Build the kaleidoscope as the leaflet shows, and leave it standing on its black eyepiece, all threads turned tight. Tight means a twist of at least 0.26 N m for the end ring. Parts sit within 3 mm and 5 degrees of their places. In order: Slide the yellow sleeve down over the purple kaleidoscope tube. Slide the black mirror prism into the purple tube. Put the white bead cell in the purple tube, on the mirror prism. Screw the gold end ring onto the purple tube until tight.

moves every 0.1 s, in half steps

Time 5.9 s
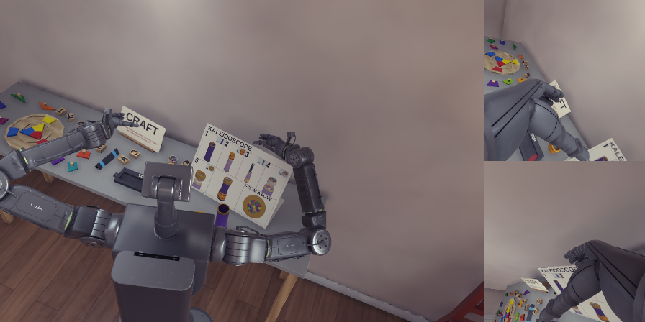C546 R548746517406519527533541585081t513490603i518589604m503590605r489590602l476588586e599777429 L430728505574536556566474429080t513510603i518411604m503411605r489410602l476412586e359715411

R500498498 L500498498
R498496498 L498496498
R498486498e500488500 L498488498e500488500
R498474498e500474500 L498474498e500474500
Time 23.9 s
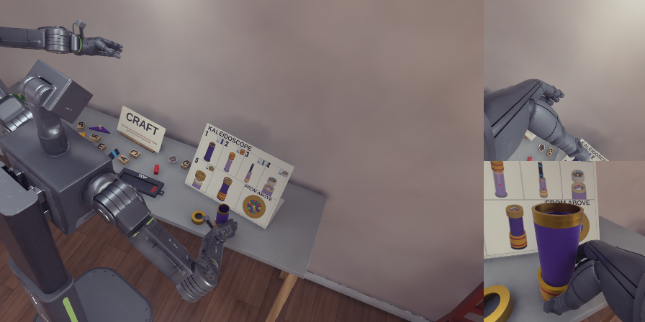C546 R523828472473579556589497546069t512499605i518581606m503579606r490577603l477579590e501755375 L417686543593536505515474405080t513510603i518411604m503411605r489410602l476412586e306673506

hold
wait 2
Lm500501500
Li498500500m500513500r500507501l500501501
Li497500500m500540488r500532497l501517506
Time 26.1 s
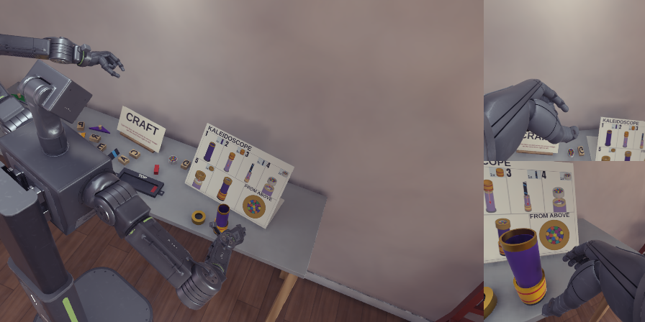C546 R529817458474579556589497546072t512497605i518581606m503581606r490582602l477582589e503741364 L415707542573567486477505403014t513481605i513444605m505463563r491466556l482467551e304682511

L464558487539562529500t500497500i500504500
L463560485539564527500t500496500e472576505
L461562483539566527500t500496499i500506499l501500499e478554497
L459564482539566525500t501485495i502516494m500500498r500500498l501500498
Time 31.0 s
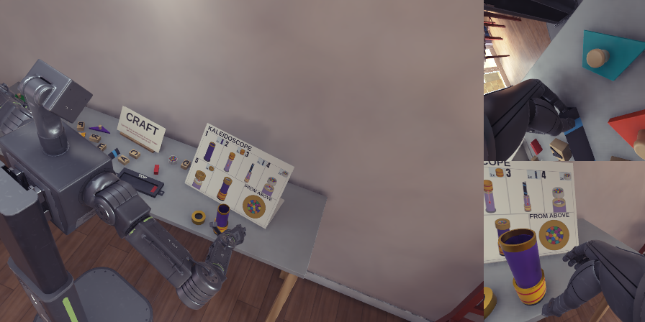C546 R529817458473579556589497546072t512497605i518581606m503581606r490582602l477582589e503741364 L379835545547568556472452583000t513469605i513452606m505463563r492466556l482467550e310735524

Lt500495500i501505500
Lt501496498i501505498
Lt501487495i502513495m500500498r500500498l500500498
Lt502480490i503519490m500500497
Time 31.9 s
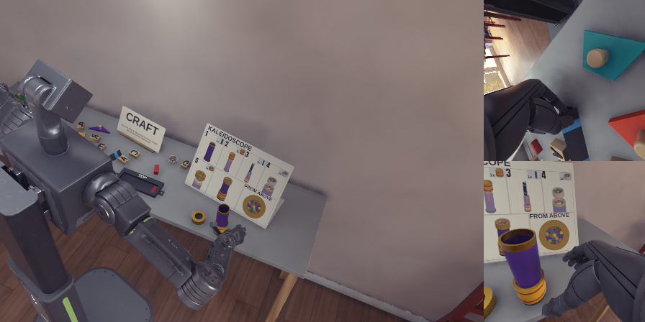C546 R529817458473579556589497546072t512497605i518581606m503581606r490582602l477582589e503741364 L379835545547568556472451583000t513465604i514455605m505463557r492467551l482467546e310735524

hold
Lm500500498r500500498l500500498
hold
hold
Lm500500498r500499498l500499499
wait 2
L500488500492500504500
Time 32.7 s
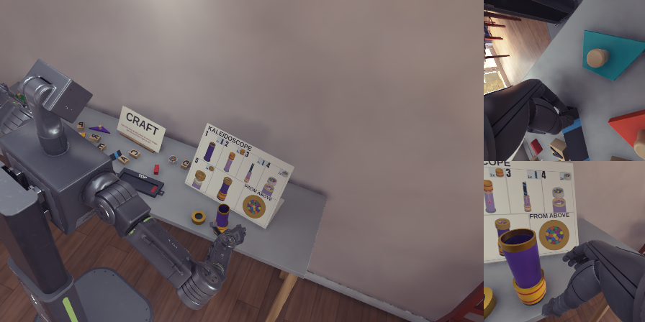C546 R529817458473579556589497546072t512497605i518581606m503581606r490582602l477582589e503741364 L379835545547568556472452583000t513465604i514455605m505463554r492466548l482466544e310735524

L502476504484500509500
L504466508475500513500m500499499r499499499l500499499
L506462510471500515500
L508458512469500517500
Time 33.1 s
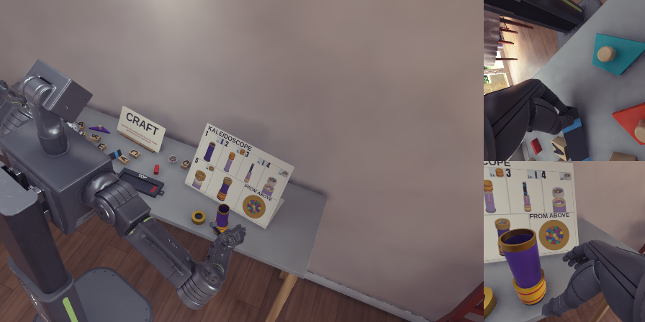C546 R529817458473579556589497546072t512497605i518581606m503581606r490582602l477582589e503741364 L379829546542579545475462589000t513465604i514455605m505462553r491465547l482465543e310733525

L508456512469500517500
L509456516469500517500
L509456516469500517500
L509452516473500515500
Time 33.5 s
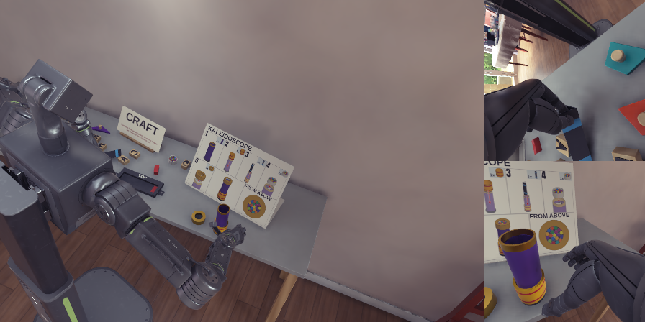C546 R529817458473579556589497546072t512497605i518581606m503581606r490582602l477582589e503741364 L381822548533589530478476595000t513465604i514455605m505462553r491465547l482465543e313732527

L509446514478500511500
L506436512486500507500
L504426508
L502424506
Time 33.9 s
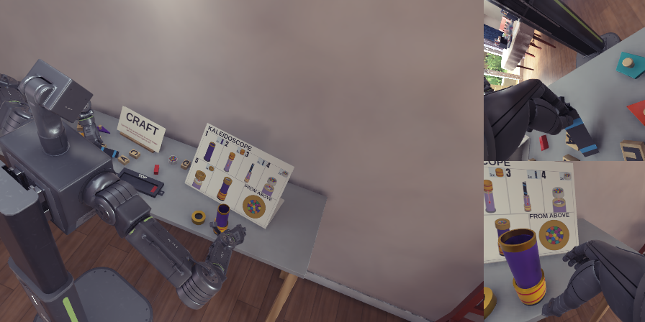C546 R529817458473579556589497546072t512497605i518581606m503581606r490582602l477582589e503741364 L382811550529593522479483596000t512465603i514456605m505462553r491465547l482465543e314730529

L502430504
L502454502
hold
L500494500
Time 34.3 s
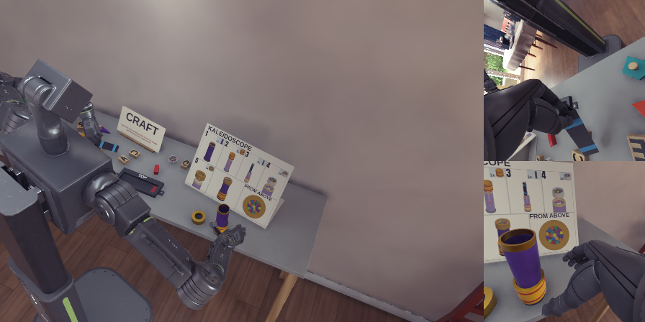C546 R529817458473579556589497546072t512497605i518581606m503581606r490582602l477582589e503741364 L382804551529593522479483596000t512465603i514456605m505462553r491465547l482465543e312727528

L498498500
Lt505481492r500499500
L498496498
L498482498500494500500
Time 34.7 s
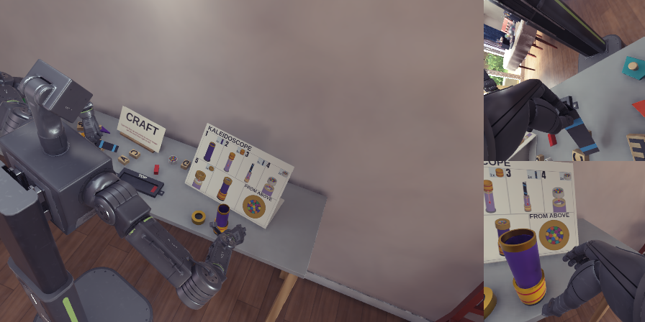C546 R529817458473579556589497546072t512497605i518581606m503581606r490582602l477582589e503741364 L382804551529593522479483596000t512465604i514456605m505462553r491464547l482465543e312726528

L500466498500484500500
L500454498500468500500
L502452496500452500500
L502454496500440498500
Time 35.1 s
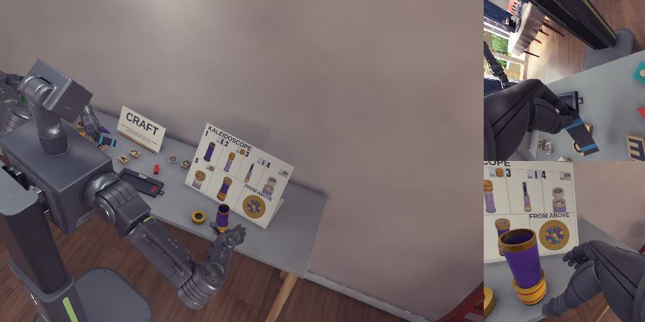C546 R529817458473579556589497546072t512497605i518581606m503581606r490582602l477582589e503741364 L382796551523593528460483590000t512465604i514456605m505462553r491464547l482465543e308723526

L502458496500438498500
L500464496500448498500
L500470498500462500500
L500480498
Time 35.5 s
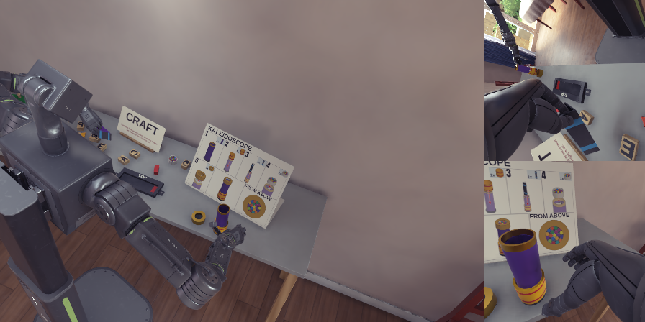C546 R529817458473579556589497546072t512497605i518581606m503581606r490582602l477582589e503741364 L382791551515593534436483575000t512465604i514456605m505462553r491464547l482465543e304718522

hold
L498496498500498498500t506480490
hold
hold
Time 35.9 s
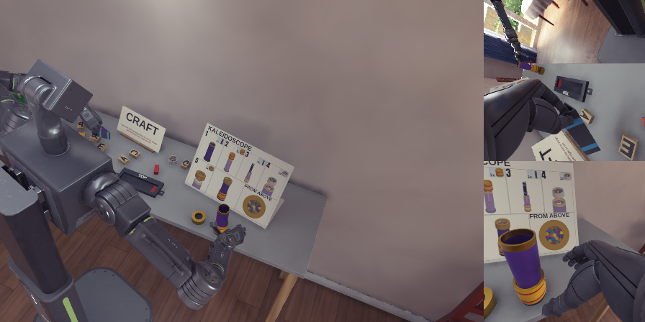C546 R529817458473579556589497546072t512497605i518581606m503581606r490582602l477582589e503741364 L382790551515593534434484573000t513465604i514456605m505462553r491464547l482465543e303717521

B500499499
B503492490
B509479473
B515465455
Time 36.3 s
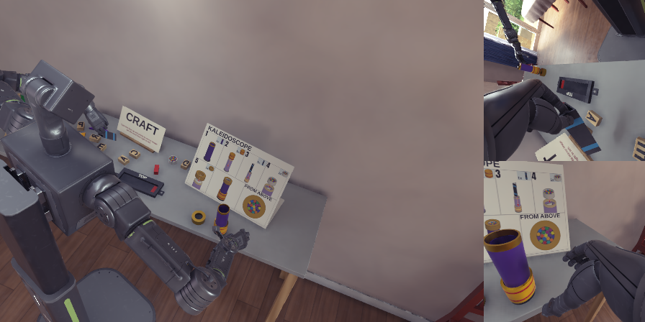C546 R535816450477579557591496542072t512497605i518581606m503581606r490582602l477582589e505741360 L393790550517593533438484577000t513465604i514456605m505462553r491464547l482465543e310717523

B518455443
L514496495 B520450437
B519451438
L494498498500500500500 B517458446
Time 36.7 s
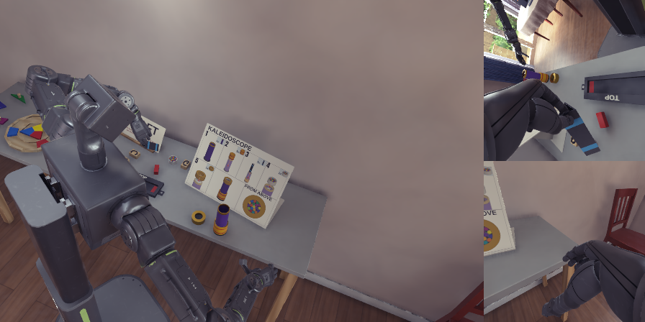C546 R561817417486579560597498525072t512497605i518581606m503581606r490582602l477582589e512741334 L439790540521593530453483586000t513465604i514456605m505462553r491464547l482465543e349718529

B512470461
L488500504 B506485480
hold
hold
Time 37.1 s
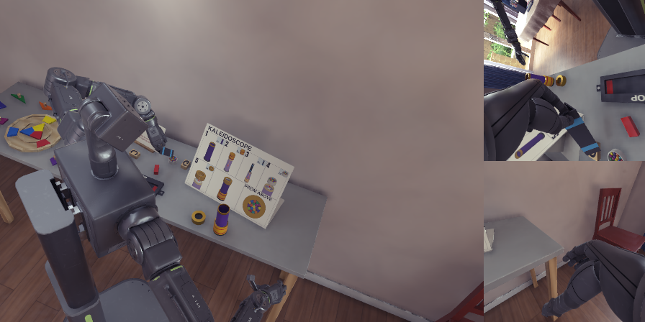C546 R565817406490579561598497520072t512497605i518581606m503581606r490582602l477582589e514741323 L450790536523593528457484589000t513465604i514456605m505462553r491464547l482465543e366717529

hold
hold
hold
hold
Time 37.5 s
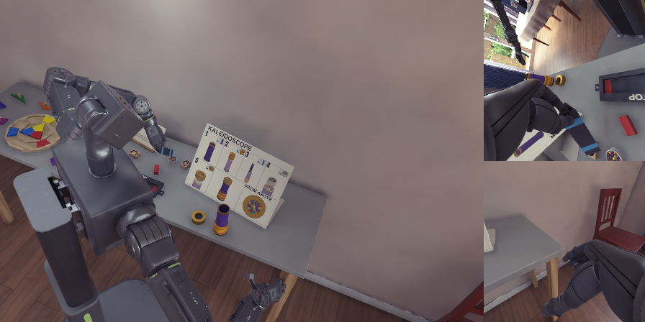C546 R565817407490579561598497520072t512497605i518581606m503581606r490582602l477582589e514741324 L450790536523593528457484589000t513465604i514456605m505462553r491464547l482465543e365718530

hold
hold
hold
hold
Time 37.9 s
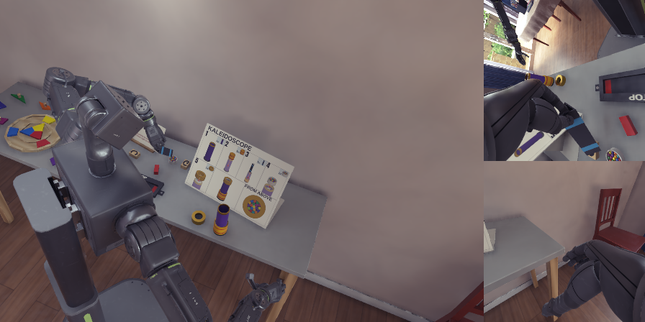C546 R565817407490579561598497520072t512497605i518581606m503581606r490582602l477582589e514741324 L450790536523593528457484589000t513465604i514456605m505462553r491464547l482465543e365718530

hold
L520494489496496500500
L543490476490488500500
L574478457476476497500
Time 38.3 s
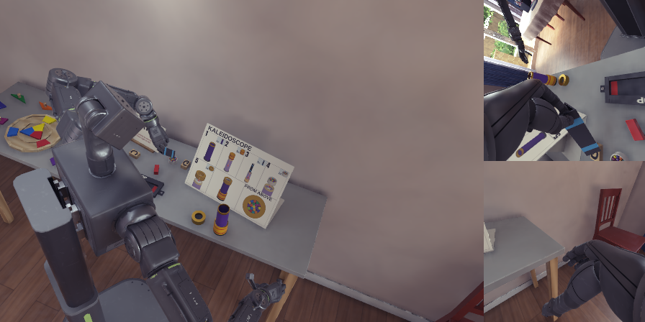C546 R565817407490579561598497520072t512497605i518581606m503581606r490582602l477582589e514741324 L454789534522594526454487588000t513465604i514456605m505462553r491464547l482465543e367719531

L594468441464464495500
L607454430454456494500
L607448422448452494500
L605442416446450494500
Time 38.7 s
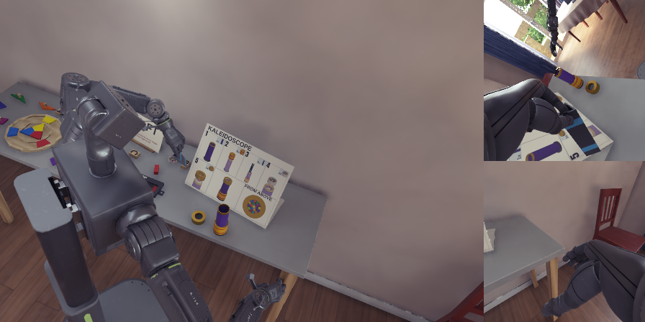C546 R565817407490579561598497520072t512497605i518581606m503581606r490582602l477582589e514741324 L472782522520598505432510573000t513465604i514456605m505462553r491464547l482465543e376724534

L603440412446450496500
L601440410448454498500e569522517
L602440408452456498500e575516517
L600440406460458501500
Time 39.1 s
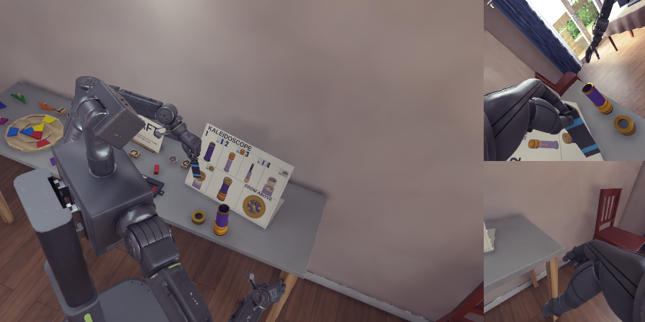C546 R565817407490579561598497520072t512497605i518581606m503581606r490582602l477582589e514741324 L490772506522596483416528546000t513465604i514456605m505462553r491464547l482465543e387728537

L598442402466462503500
L598444398472464505500
L598450396478466507500
L596464396484466509500
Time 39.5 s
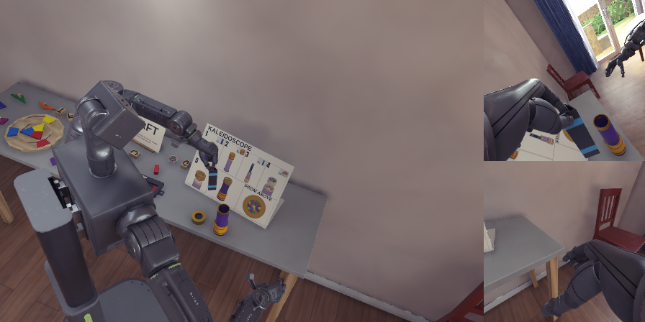C546 R565817407490579561598497520072t512497605i518581606m503581606r490582602l477582589e514741323 L507763488523593472407529523000t513465604i514456605m505462553r491464547l482465543e406731539

L590480399486466509500
L569504419488470508500
L546522444488474504500
L521524471
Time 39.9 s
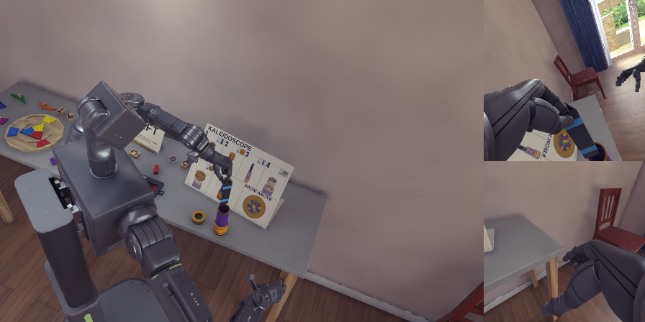C546 R566817406490579561598497520072t512497605i518581606m503581606r490582602l477582589e514741323 L519764475523592469403526504000t513465604i514456605m505462553r491464547l482465543e425738534

L504514488
Lt506481491
hold
hold
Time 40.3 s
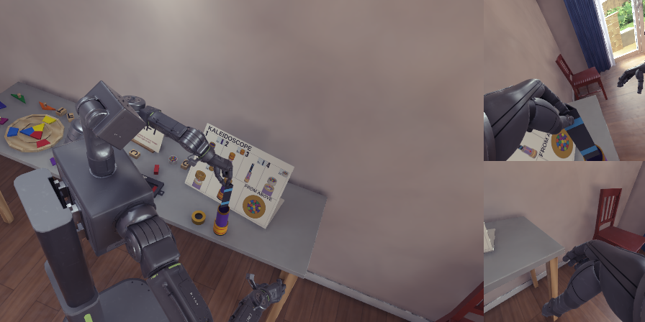C546 R565817406490579561598497520072t512497605i518581606m503581606r490582602l477582589e514741323 L520765474524592468404526503000t513465604i514456605m505462553r491464547l482465543e426741533

L498510502500500498500
L496520504498500496500
L496528504498500494500
L496528504
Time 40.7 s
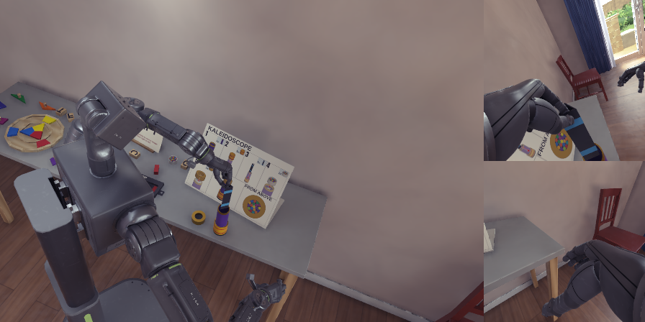C546 R565817406490579561598497520072t512497605i518581606m503581606r490582602l477582589e514741323 L520768474526591468404528502000t513465604i514456605m505462553r491464547l482465543e425743533

L496528502
L496528502
L496542500
L498558500
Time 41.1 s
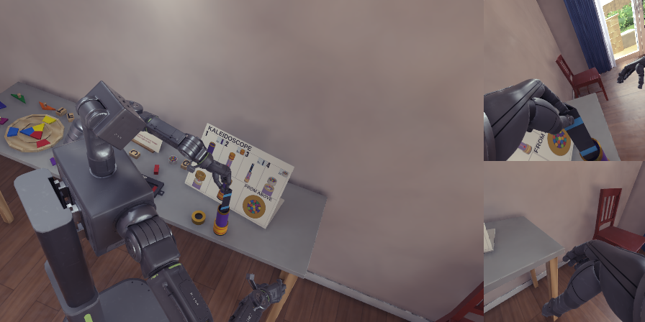C546 R565817406490579561598497520072t512497605i518581606m503581606r490582602l477582589e514741323 L520774475527591468404529502000t513465604i514455605m505462553r491464547l482465543e423746532

L498580500
L498600502t505485494i503517492e489542482
L498596502t504483492i504519490e491540480
L496582500t503482492i504520490e493534482
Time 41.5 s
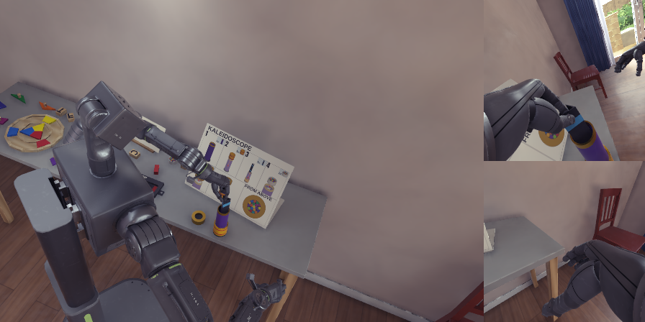C546 R565817407490579561598497520072t512497605i518581606m503581606r490582602l477582589e514741323 L520790475526591468404529502000t515465604i514456605m505462553r491464547l482465543e422752529

L494562500e495526484
L496542500t502486494i503515493e496518490
L496522500t501495498i501505498e498510494
Lt500501500i500499500e498504498
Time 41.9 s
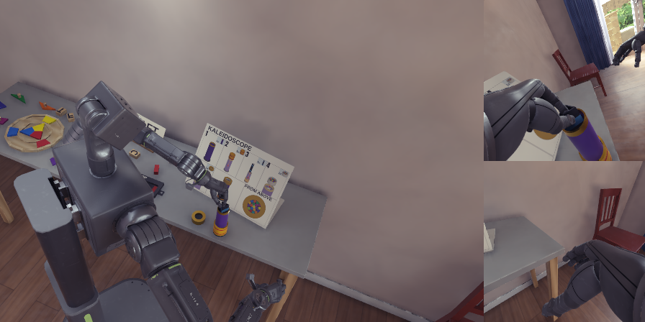C546 R565817406490579561598497520072t512497605i518581606m503581606r490582602l477582589e514741323 L520798475526591468404529502000t515466604i514455605m505462553r491464547l482465543e421756526

Lt500501500i500499500
Lt501502500i500499500
Lt501502500i500498500
Lt500505500i499495500m500500501r500501501l500500501
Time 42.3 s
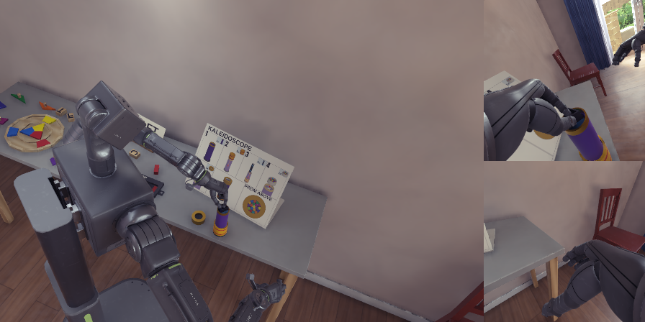C546 R565817406490579561598497520072t512497605i518581606m503581606r490582602l477582589e514741324 L520798475527591468404529502000t516468604i514453605m505462553r491464547l482465543e420756526

Lt498505500i499494500m500499503r500502503
Li499496500m500501504r500501505l501502504
Lt498503500m500502506r500501504l501503504
Lm500501504l501501504
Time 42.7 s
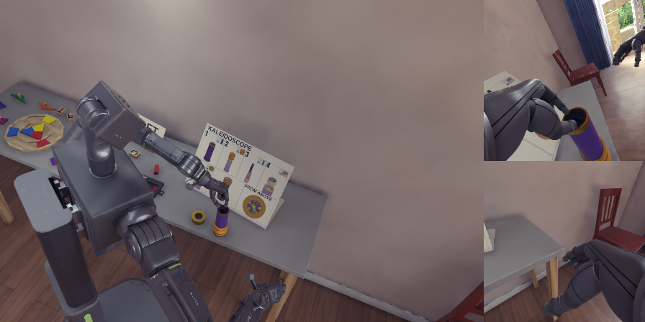C546 R565817406490579561598497520072t512497605i518581606m503581606r490582602l477582589e514741324 L520798475527591468404529502005t514473604i513448605m506463558r491466552l482467547e420756526

Lm500499503r500500502l500500503
L496498502m500500502r500500502
Lm500500502
L494498500r500500502l500500501
Lm500500502
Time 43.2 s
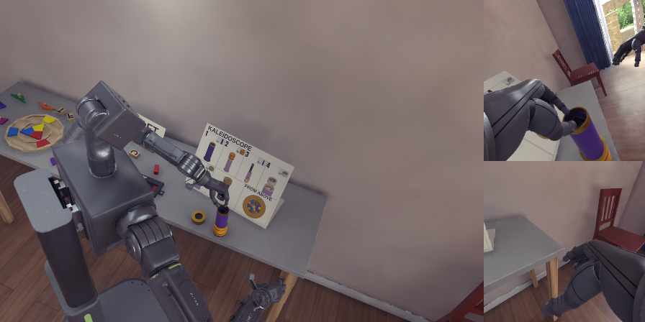C546 R565817406490579561598497520072t512497605i518581606m503581606r490582602l477582589e514741324 L519797475527591468404529502005t513474604i513448605m506463561r491466554l482467549e420756526

hold
hold
L498484500
L496468502
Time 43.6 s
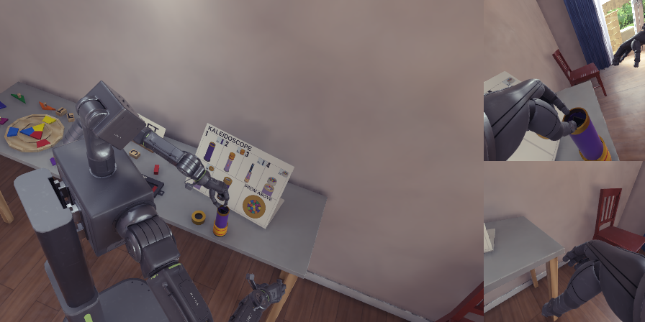C546 R565817406490579561598497520072t512497605i518581606m503581606r490582602l477582589e514741324 L519796475527591468404529502005t513474604i513448605m506463562r491466555l482467550e420756527

L484452509500500498500
L463452523500498496500t500504500i500496500
L430474551494484488500t500509500i500491500
L403502578489468480500t500514500i500486500
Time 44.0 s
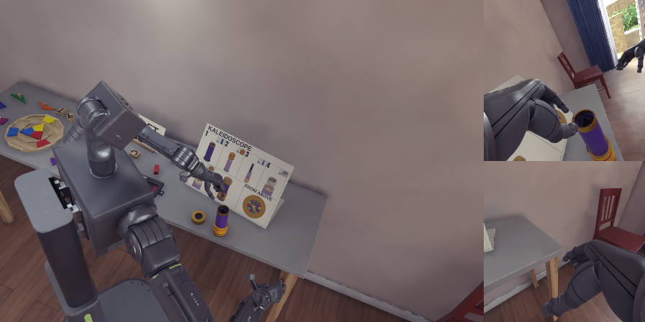C546 R566817406490579561598497520072t512497605i518581606m503581606r490582602l477582589e514741323 L513790480532589468406533497014t513479604i513442605m506463563r491466555l482467550e414753530

L386524600483456473500t500517500i500483500
L382534608479450473500
L384540610475448475500
L388544612473448477500
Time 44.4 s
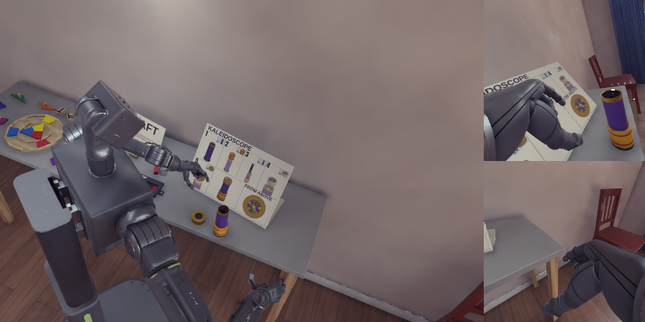C546 R565817407490579561598497520072t512497605i518581606m503581606r490582602l477582589e514741323 L494794498554578469417544466035t513494604i513428605m506463563r491466555l482467550e383758523

L392546614471446481500
L392548618469444483500
L393550620466440487500
L393554622464438491500
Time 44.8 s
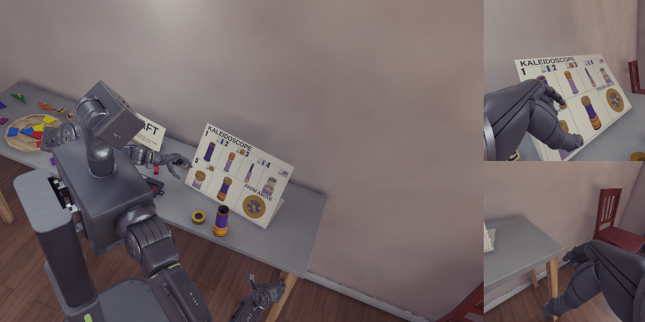C546 R565817406490579561598497520072t512497605i518581606m503581606r490582602l477582589e514741324 L477801518570567475438541434036t513494604i513427605m506463563r491466555l482467550e362763505

L397554622462434495500
L403554622460432497500
L411556621458430498500
L419558621458430500500e510530458
